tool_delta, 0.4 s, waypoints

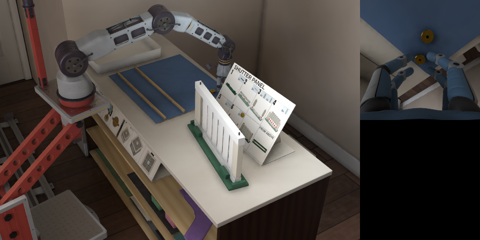R 214 1354 2153, -1 100 0, 19 1 98, 28, tips 19 -22 146, 18 22 147, -18 22 146, -18 -23 146. Base. Camera 1404, 0 58 81, 100 0 0

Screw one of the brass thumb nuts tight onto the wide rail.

R498499528500500500499t500501501i500500500m500499500r500502500 B500500500
